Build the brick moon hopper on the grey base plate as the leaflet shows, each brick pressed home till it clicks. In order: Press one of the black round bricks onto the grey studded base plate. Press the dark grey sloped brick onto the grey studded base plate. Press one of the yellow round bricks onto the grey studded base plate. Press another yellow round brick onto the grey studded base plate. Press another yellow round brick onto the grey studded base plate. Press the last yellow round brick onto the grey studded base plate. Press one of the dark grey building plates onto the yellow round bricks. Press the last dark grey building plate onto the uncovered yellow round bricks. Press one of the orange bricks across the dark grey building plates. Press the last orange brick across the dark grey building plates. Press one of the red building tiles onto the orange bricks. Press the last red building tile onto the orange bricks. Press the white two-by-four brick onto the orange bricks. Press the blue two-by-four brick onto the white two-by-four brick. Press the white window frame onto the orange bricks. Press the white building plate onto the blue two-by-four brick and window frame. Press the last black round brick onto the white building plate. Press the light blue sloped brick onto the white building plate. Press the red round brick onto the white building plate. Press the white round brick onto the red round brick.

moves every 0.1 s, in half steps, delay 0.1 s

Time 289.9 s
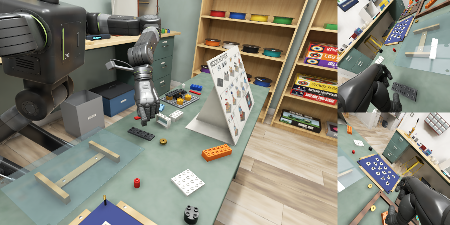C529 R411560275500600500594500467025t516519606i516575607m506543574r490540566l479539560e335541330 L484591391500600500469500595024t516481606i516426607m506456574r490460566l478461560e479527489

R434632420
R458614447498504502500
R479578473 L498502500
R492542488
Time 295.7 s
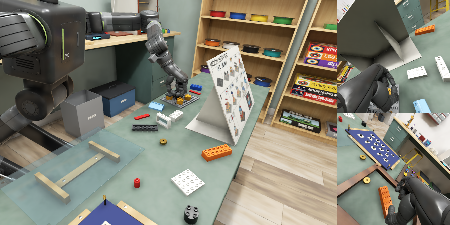C529 R397590258500600499593500463025t516519606i516575607m506543574r490540566l479539560e337551331 L515588443500600500403500525000t517462607i519448608m506456574r490460566l479461560e475523524

Lt501516514i497479516
Lt500533518i495459517
Lt498542512i497457509
R498504498 Lt500530504i500472500
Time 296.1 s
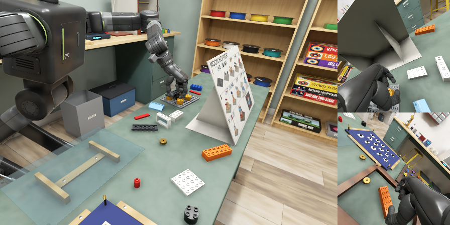C529 R397590258500600499593500463025t516519606i516575607m506543574r490540566l479539560e337551331 L515588443500600500403500525022t518478621i516426625m506456574r490460566l479461560e475523524

Lt498517498i501485496
Lt499508498
Li500496499
Lt499503499
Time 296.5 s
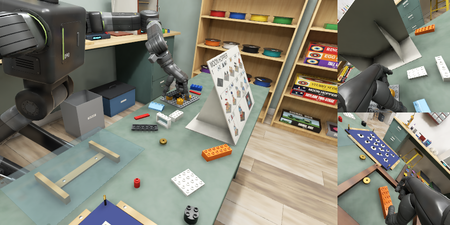C529 R397590258500600499593500463025t516519606i516575607m506543574r490540566l479539560e337551331 L515588443500600500403500525067t516510624i515398625m506456574r490460566l479461560e475523524

hold
L498500500t500498501i500503501
L498494500t500492502i500509502
L496484497t500489501i500514501
